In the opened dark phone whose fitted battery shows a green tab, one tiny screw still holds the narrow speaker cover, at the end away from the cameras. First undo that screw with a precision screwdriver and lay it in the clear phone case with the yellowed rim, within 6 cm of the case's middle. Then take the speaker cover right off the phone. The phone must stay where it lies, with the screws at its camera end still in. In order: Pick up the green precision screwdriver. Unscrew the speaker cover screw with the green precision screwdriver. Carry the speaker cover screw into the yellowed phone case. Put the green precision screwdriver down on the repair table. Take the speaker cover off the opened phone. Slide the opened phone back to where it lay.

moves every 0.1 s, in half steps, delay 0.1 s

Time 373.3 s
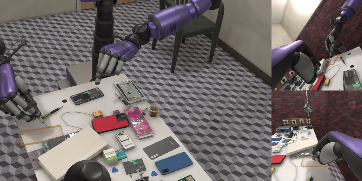C540 R412752505556582490503486401000t526570717i541592718m511597719r482576598l461573589e287667634 L477741553464576446542565563000t537424641i531419717m511424630r483430616l462432605e616674676

R509494504500496507500
hold
Rt499509497i499498499m499492496
Rt498507498i500499500m499493497
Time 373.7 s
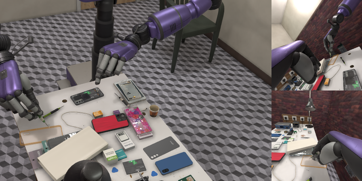C540 R414751505551585491505487401000t526570717i541591718m511596719r482576598l461573589e287667632 L477741553464576446541565563000t537424641i531419717m511424630r483430616l462432605e616674676

hold
hold
R499498502t499507498
hold
hold
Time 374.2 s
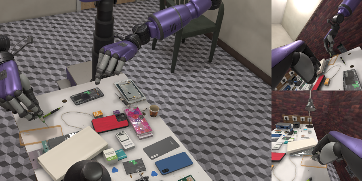C540 R413752505552585491505486401000t526570718i541591718m510596719r482576598l461573589e287667633 L477741553464576446542565563000t537424641i531419717m511424630r483430616l462432605e616674676

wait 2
L499496502
Re516510475 Le498514499
hold
Re515516476 Le500514497
R499494502e514518478 Le500514497
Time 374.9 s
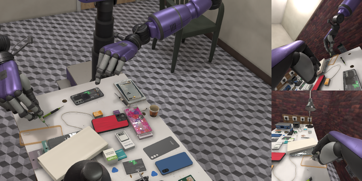C540 R413752505552585491505487401000t526570718i541591718m510596719r482576598l461573589e287668633 L477742553464576446542565563000t537424641i531419717m511424630r483430616l462432605e616674676

Rt499508498e514522478 Le501514496
Rt499509497i499498499m500493496e512522477 Le501516496
R500498503500500500500t499511497i499497499m500492496e514524475 L498496503e501512496
Rt499511496e514526475 Le501514496
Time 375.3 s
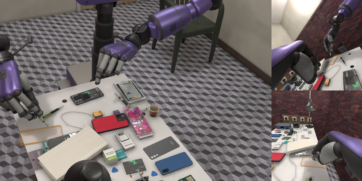C540 R413751505552585491505486401000t526570718i541591718m511596719r482576598l461573589e287673634 L477741553464576445541566563000t537424641i531419717m511424630r483430616l462432605e617674675

Re512530477 L499494502e501514496
Re512532477 Le502514494
Re512534477 Le502516494
Re512536477 Le502516494
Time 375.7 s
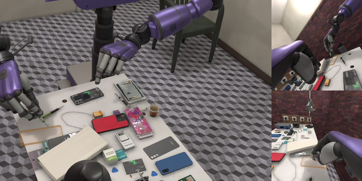C540 R413751505552585490505486401000t526570717i541591718m511596719r482576598l461573589e286679635 L477741553464576445541566563000t537424641i531419717m511424630r483430616l462432605e617674675

Re512538477 Le502516494
Re512540477 Le501514496
Re514542475 Le501516496
R500492500e514536475 Le504518495
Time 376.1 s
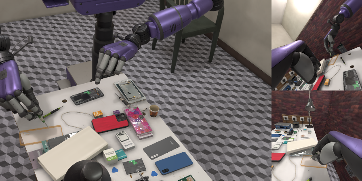C540 R413752505552585491505486401000t526570717i541591718m511596719r482576598l461573589e286689636 L477741553464576445541566563000t537424641i531419717m511424630r483430616l462432605e618675674

Re514534475 Le502518494
Re514540475 Le502518494
Re515544474 Le504518495
Re515544474 Le501516496
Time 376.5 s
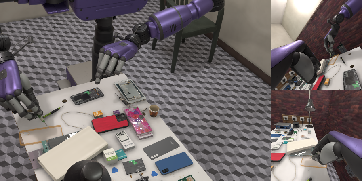C540 R413751505552585491505486401000t526570717i541591718m511596719r482576598l461573589e286695636 L477741553464576445541566563000t537424641i531419717m511424630r483430616l462432605e619676673

Re513542472 Le501516496
Re514538471 Le502518497
Re514534471 Le502518497
Re514530471 Le501518496
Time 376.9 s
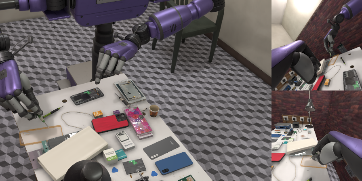C540 R413751505552585491505486401000t526570717i541591718m511596719r482576598l461573589e286706635 L477741553464576445541566563000t537424641i531419717m511424630r483430616l462432605e619676673

Re513528472 Le502518497
Re513526472 Le502520497
Re513524472 Le502520497
Re514524471 Le502520497
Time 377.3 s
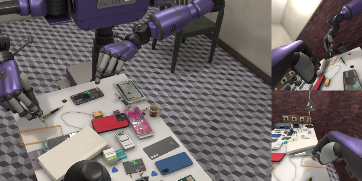C540 R413751505552585491505486401000t526570717i541591718m511596719r482576598l461573589e286712635 L477741553464576445541566563000t537424641i531419717m511424630r483430616l462432605e619677673

Re514528471 Le502518497
Re514530471 Le500518497
R499498502e516534469 Le502520497
Re516536469 Le502520497
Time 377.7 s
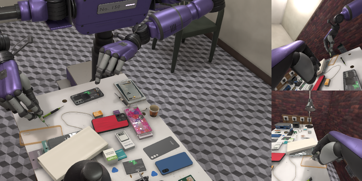C540 R413751505552585491505486401000t526570717i541591718m511596719r482576598l461573589e287720633 L477741553464576446541565563000t537424641i531419717m511424630r483430616l462432605e619678673

Re516532469 Le502520497
Re516528469 Le500518497
Re517534468 L499500502e500520497
R500502503e519542464 Le501520498
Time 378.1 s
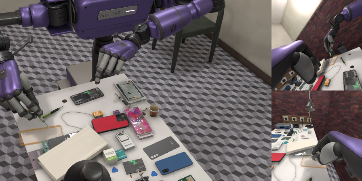C540 R413751505552585490505486401000t526570717i541591718m511596719r482576598l461573589e288727632 L477741553464576445541566563000t537424641i531419717m511424630r483430616l462432605e619679674

Re518538466 L499498502e501520498
Re517530468 Le502518497
R499498502e517524468 Le502518497
Re516518469 Le502520494
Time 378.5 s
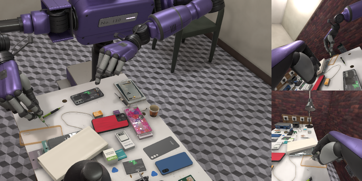C540 R413752506552585491505486401000t526570717i541591718m511596719r482576598l461573589e289734630 L477741553464576446541565563000t537424641i531419717m511424630r483430616l462432605e619679675

Rt500509497e516518469 L499506502e502520494
Rt500511497i499496498e514514471 Le503522492
Rt500507498i499498499m500494497e513512472 L500500503e502520494
R500498500t500508498m500493497 Le503522492
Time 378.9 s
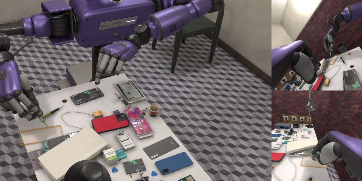C540 R413752505552585491505486401000t526570717i541591718m511596719r482576598l461573589e290738628 L476741553464576446542565563000t537424641i531419717m511424630r483430616l462432605e618680676

hold
Rt500509497
Rt499507498m499494497
hold
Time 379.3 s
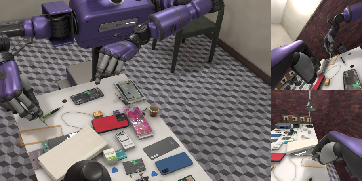C540 R413751505552585491505486401000t526570718i541591718m511596719r482576598l461573589e290739628 L477741553464576445542566563000t537424641i531419717m511424630r483430616l462432605e618680676

hold
hold
hold
hold
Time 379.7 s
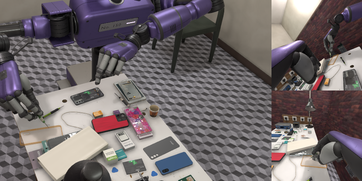C540 R413752505552585491505486401000t526570718i541591718m510596719r482576598l461573589e290739628 L477741553464576445542566563000t537424641i531419717m511424630r483430616l462432605e618680676

hold
L497500500
R498502503501500498500 L487504490
R496506502501500496500 L475512476
R492510501500502493500 L460520463497502500500
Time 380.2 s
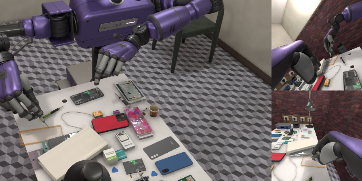C540 R413752505553585491505487401000t526570718i541591718m510596719r482576598l461573589e290739628 L475742551464576446542565563000t537424641i531419717m511424630r483430616l462432605e617681675

R490510503499502492500t500508497 L453522455496502502500e469568444
R493508502500500490500 L451524451495502504500e463572443
R492510501500500490500m500493497 L450522450e462574444
R490512500500502490500t500510497i499497499 L450522450494500505500
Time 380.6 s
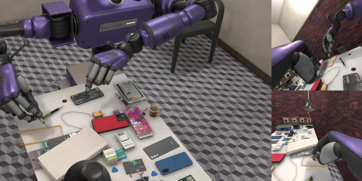C540 R412754505558581491503486401000t526570717i541591718m510596719r482576598l461573589e288740632 L465748540462575446543566562000t537424641i531419717m511424630r483430616l462432605e608687666

R492510504500502490500t500511497i499496499m500492497 L451522451492500504500e474614441
R493510502500500490500m500492496 L451524451492500504500e477630443
R492512501500500493500i499496498 L451524451494500505500e472638444
R492510501499502492500 L450524450494500505500e469638452
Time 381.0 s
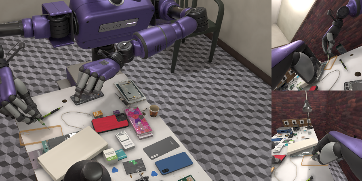C540 R411757505563577490502486401000t526570718i541591718m511596719r482576598l461573589e286741637 L454753529461574445543567560000t537424641i531419717m511424630r483430616l462432605e599701656

R492510504500502490500 L453526453492500507500e461634456
R490514503502502491500 L453530453492500507500e459624465
R492514501502500491500 L456536452
R493510502500500490500 L456536455
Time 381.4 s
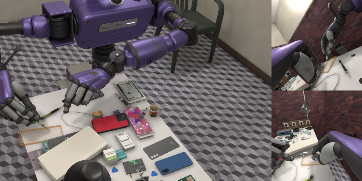C540 R410760505569572490500486401000t526570718i541591718m511596719r482576598l461573589e284741642 L442762516459573445543568559000t537424641i531419717m511424630r483430616l462432605e585721646

R490508503500502490500 L457536458
R492510504500502493500 L462536464
R495510504499500494500 L468534469
R496506502499500494500 L476526475
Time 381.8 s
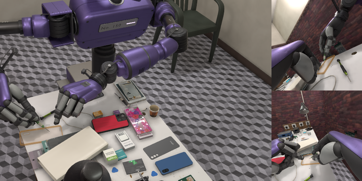C540 R409763505573568489499486401000t526570718i541591718m511596719r482576598l461573589e283741646 L434770507459572445543569558000t537424641i531419717m511424630r483430616l462432605e573730643

R494502501501500496500 L482518481
Rt500509497i499498499m499493497 L489506492
Rt499508497m500494497
Rt499507498i500498500
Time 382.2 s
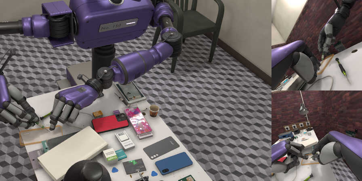C540 R408763505574566490498486401000t526570717i541592718m511596719r482576598l461573589e283742647 L431773504458572444542570558000t537424641i531419717m511424630r483430616l462432605e568734642

L502498501
hold
hold
hold
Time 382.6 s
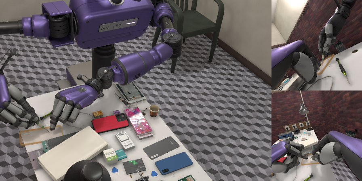C540 R408763505574566490498486401000t526570718i541591718m511596719r482576598l461573589e283742647 L431773504459571443542570558000t537424641i531419717m511424630r483430616l462432605e569736642

R499500504 L499500502
R501504506 L499502502
R501506506 L497504500
R501504506 L497506500
R501500506 L496506502
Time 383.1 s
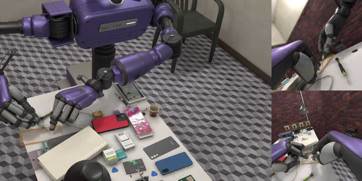C540 R409764506574566490498486401000t526570718i541591718m511596719r482576598l461573589e283741647 L431773504458571443542570558000t537424641i531419717m511424630r483430616l462432605e568737642

L497506500
L497504500
R499498502 L497502500
hold
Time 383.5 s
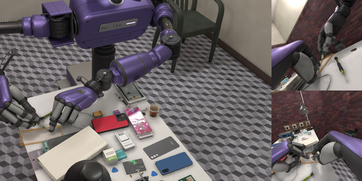C540 R409765506574566490498486401000t526570718i541591718m511596719r482576598l461573589e283741648 L430775504458571443542570558000t537424641i531419717m511424630r483430616l462432605e567739642

hold
hold
hold
L500500503
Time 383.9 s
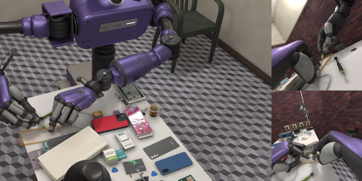C540 R409765507574566490498486401000t526570718i541591718m511596719r482576598l461573589e283741648 L430775503458571443542571557000t537424641i531419717m511424630r483430616l462432605e567739642

hold
hold
Rt500508498 L500498503
hold
